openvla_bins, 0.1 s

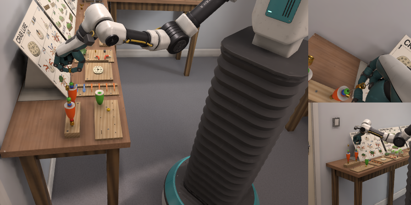R -293 -104 900, -10 78 62, -99 -4 -11, 1, tips 18 34 106, 19 56 107, 6 45 63, -10 43 56, -22 41 51. Base. Camera 691, 10 -78 -62

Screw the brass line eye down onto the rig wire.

129 128 128 125 150 146 0 128 128 128 128 128 128 128 128 128 128 128 128 128 128 128 128 128 128
